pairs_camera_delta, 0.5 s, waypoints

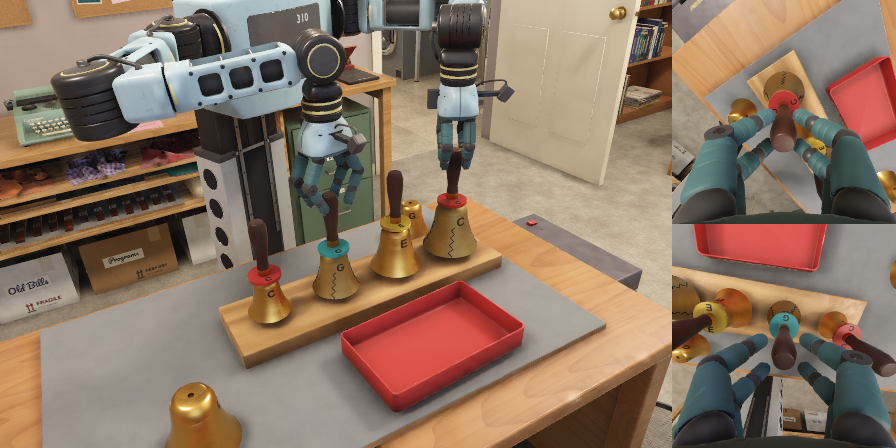R -11 -42 829, 6 87 49, -79 35 -50, 32, tips 18 -24 131, 19 24 131, -19 23 131, -19 -24 131. L 209 -118 918, 6 87 50, -7 50 -86, 17, tips 19 17 131, 19 -17 131, -19 -17 131, -19 17 131. Base. Camera 599, -6 -87 -49

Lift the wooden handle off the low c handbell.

R: position x=-8 y=-64 z=+4 rotation rx=+0.5 ry=+7.9 rz=+4.8 grip=+1 thumb thumb_x=+0 thumb_y=+0 thumb_z=+0 index index_x=+0 index_y=+0 index_z=+1 middle middle_x=+0 middle_y=+0 middle_z=+0 ring ring_x=+0 ring_y=+0 ring_z=+0 | L: position x=+0 y=+0 z=+0 rotation rx=+4.5 ry=+61.9 rz=+35.6 grip=+1 thumb thumb_x=+0 thumb_y=+1 thumb_z=+0 index index_x=+0 index_y=-1 index_z=+0 middle middle_x=+0 middle_y=+0 middle_z=+0 ring ring_x=+0 ring_y=+2 ring_z=+0 | base forward=+0 left=+0 turn_left=+0.0
